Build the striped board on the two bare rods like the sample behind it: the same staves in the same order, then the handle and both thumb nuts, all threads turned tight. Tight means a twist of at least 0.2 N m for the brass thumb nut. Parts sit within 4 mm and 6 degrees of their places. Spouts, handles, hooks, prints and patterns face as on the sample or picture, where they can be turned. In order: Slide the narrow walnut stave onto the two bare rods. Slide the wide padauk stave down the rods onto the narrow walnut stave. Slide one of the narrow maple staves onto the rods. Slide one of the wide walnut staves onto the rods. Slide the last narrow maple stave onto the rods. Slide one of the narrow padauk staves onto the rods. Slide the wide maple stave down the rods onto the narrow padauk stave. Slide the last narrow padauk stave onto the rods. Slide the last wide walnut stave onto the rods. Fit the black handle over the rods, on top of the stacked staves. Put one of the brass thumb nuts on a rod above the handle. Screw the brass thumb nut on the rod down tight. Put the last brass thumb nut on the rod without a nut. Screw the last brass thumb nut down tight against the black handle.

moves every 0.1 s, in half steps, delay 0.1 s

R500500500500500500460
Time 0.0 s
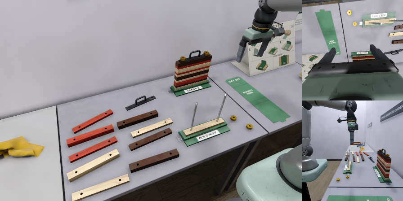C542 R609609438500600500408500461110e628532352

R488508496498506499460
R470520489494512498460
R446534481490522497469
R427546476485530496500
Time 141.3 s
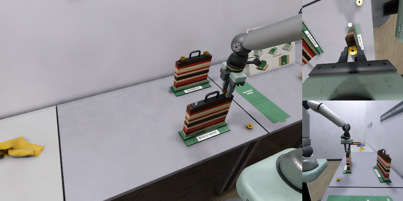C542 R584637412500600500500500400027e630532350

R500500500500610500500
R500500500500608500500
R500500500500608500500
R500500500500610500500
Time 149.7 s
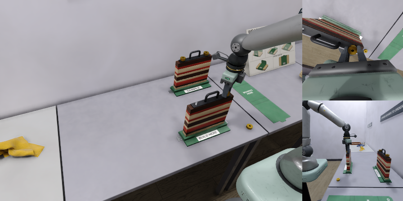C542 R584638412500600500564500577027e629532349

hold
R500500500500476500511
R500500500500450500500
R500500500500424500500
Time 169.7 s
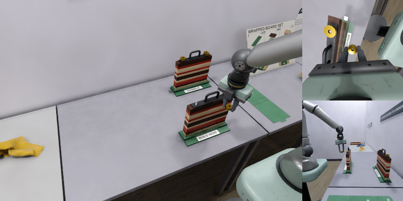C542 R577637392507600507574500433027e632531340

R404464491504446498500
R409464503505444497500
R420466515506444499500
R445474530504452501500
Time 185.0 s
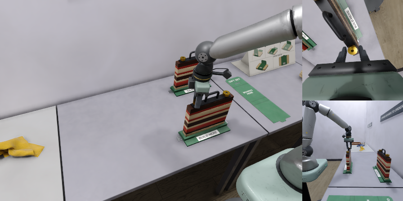C542 R549638398500600500505500400038e617535356

R500500500500390500500
R500500500500390500500e502500501
R500500500500390500500
R500500500500390500500
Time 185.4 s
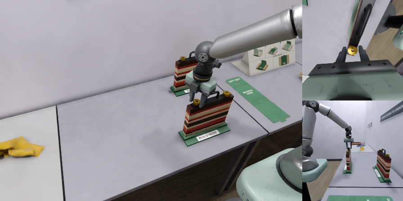C542 R549638398500600500583500445038e617535357

R502500501500392500500
R500500500500392500500
R500500500500390500500
R500500500500398500500
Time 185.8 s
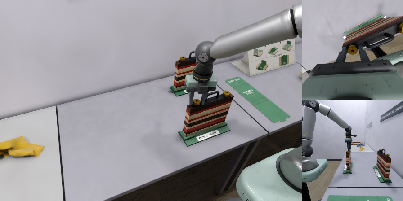C542 R549638398500600500597500525038e619536359

R500500500500438500500
R500500500500478500500
hold
hold
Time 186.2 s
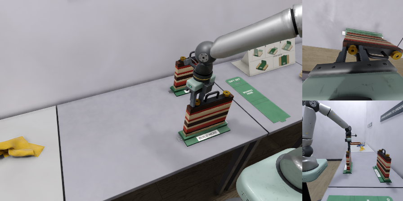C542 R549638398500600500580500560038e619536360

R500500500500522500462
R500500500500548500500
R500500500500576500500
R500500500500598500500
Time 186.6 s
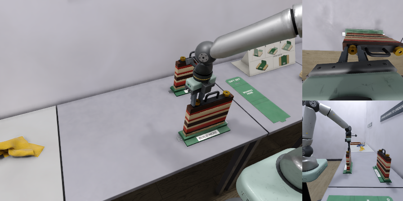C542 R549638398500600500589500545027e619536359

R500500500500608500500
R500500500500610500500
R500500500500610500500
R498500499500610500500
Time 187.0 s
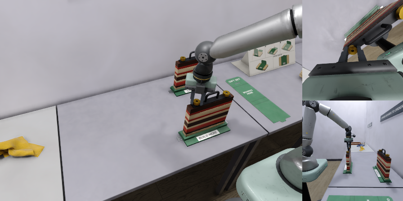C542 R549638398500600500591500459027e617535357

R498500499500610500500
R500500500500608500500
R500500500500608500500
R500500500500610500500
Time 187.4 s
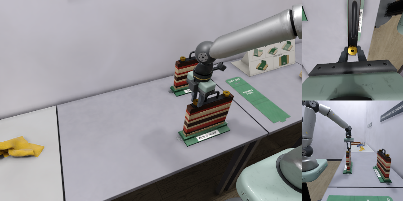C542 R549638398500600500540500408027e617535356

R498500499500610500500
R500500500500610500500
R500500500500608500500
R500500500500608500500
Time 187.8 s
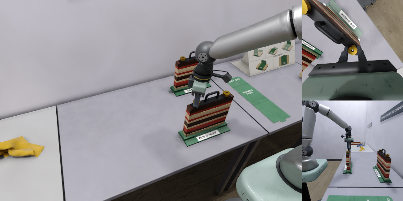C542 R549638398500600500450500414027e616535354

R500500500500610500500
R500500500500610500500
R500500500500610500500
R500500500500610500500
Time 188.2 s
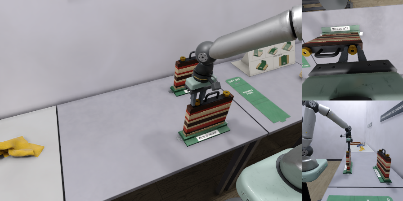C542 R549638398500600500402500479027e615535353

R500500500500608500500
R500500500500608500500
R500500500500610500500
R500500500500610500500
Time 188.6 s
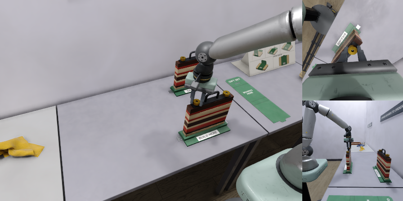C542 R549638398500600500419500558027e614535352

R500500500500610500500
R500500500500610500500
R500500500500608500500
R500500500500602500500
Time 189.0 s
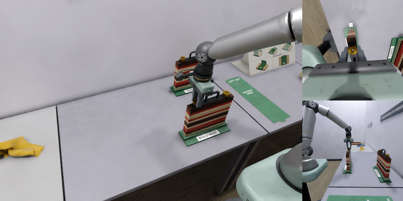C542 R549638398500600500489500599027e613535350

R500500500500564500500
hold
hold
hold
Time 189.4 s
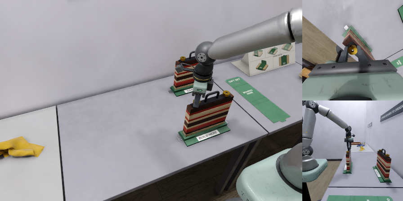C542 R549638398500600500527500596027e612535350

R500500500500478500511
R500500500500452500500
R500500500500424500500
R500500500500402500500
